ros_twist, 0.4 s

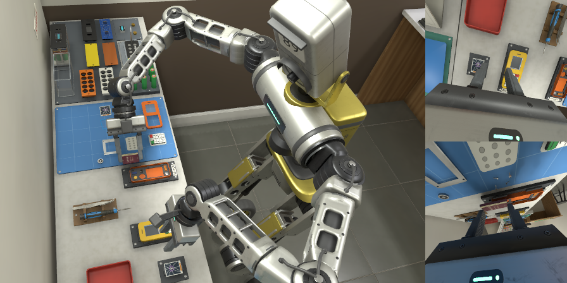R 464 -137 48, 6 71 -70, -100 9 0, 49. L 438 164 94, 34 -3 -94, -8 -100 0, 40. Base. Camera 572 534 1006, -30 -54 -78, -93 34 12

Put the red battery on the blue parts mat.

right_twist: {linear: {x: 0.181, y: -0.154, z: -0.011}, angular: {x: 0.00, y: 0.00, z: 0.00}}
right_gripper: {position: 0.047}
left_twist: {linear: {x: 0.000, y: 0.000, z: 0.000}, angular: {x: 0.00, y: 0.00, z: 0.00}}
left_gripper: {position: 0.040}
cmd_vel: {linear: {x: 0.000, y: 0.000}, angular: {z: 0.000}}
